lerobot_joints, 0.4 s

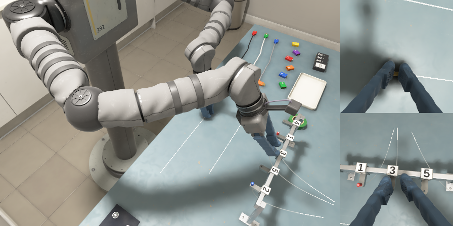R joints 85 24 -80 74 86 -82 -118, 763 -106 168, 55 12 -83, 22 -98 0, 14. L joints 70 25 -85 108 88 -103 -68, 515 26 16, 29 -8 -95, -4 -100 7, 8. Camera 718 -556 750, -34 53 -78, 84 55 0
{"right_j1.pos": 84.9, "right_j2.pos": 24.4, "right_j3.pos": -79.8, "right_j4.pos": 73.9, "right_j5.pos": 86.0, "right_j6.pos": -81.8, "right_j7.pos": -118.0, "right_grip.pos": 11, "left_j1.pos": 70.3, "left_j2.pos": 25.2, "left_j3.pos": -85.1, "left_j4.pos": 107.9, "left_j5.pos": 87.9, "left_j6.pos": -102.8, "left_j7.pos": -67.9, "left_grip.pos": 6}

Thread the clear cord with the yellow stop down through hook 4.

{"right_j1.pos": 84.6, "right_j2.pos": 30.1, "right_j3.pos": -78.2, "right_j4.pos": 84.5, "right_j5.pos": 82.2, "right_j6.pos": -78.7, "right_j7.pos": -117.0, "right_grip.pos": 11, "left_j1.pos": 69.4, "left_j2.pos": 25.2, "left_j3.pos": -85.3, "left_j4.pos": 107.5, "left_j5.pos": 86.8, "left_j6.pos": -101.9, "left_j7.pos": -68.4, "left_grip.pos": 7}
